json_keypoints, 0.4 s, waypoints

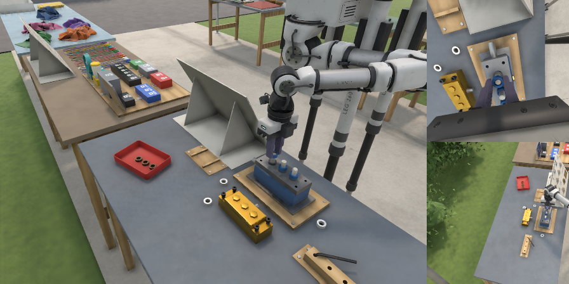R 499 161 128, -1 0 -100, -100 1 1, 24. Base. Camera 1037 599 639, -48 -66 -58, -81 58 0
{"arm": {"points": [499.8, 161.3, 248.4, 520.9, 160.9, 128.3, 477.3, 161.6, 128.6]}, "base": [0.0, 0.0, 0.000]}

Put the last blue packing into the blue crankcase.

{"arm": {"points": [499.1, 161.7, 226.4, 518.1, 161.1, 106.4, 480.1, 161.4, 106.5]}, "base": [0.0, 0.1, 0.000]}
